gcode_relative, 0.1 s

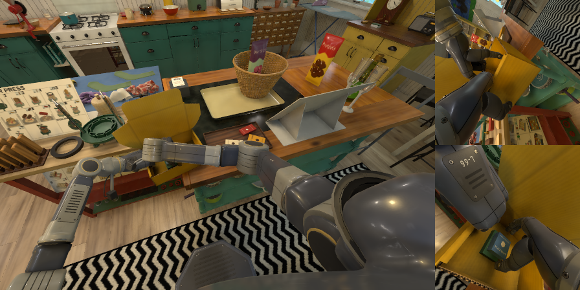R 552 74 55, 6 -23 -97, 97 23 0, 76, tips 15 1 125, 24 92 125, 6 92 125, -10 41 64, -21 39 59. L 550 172 23, 43 -13 -90, -8 98 -18, 3, tips 11 -37 121, 21 -56 124, 5 -55 126, -13 -56 121, -28 -56 110. Base. Head -17 51. Camera 107 -20 638, 60 -18 -78, -29 -96 0

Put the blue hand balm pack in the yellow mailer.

T1 G91 G1 X0.0 Y-2.8 Z18.1 A0.3 B-0.1 C-0.3 S76.2
T1 M100 (ring) 0.0 0.0 1.3
T2 G91 G1 X0.0 Y0.0 Z0.0 A0.0 B0.0 C0.0 S0.0
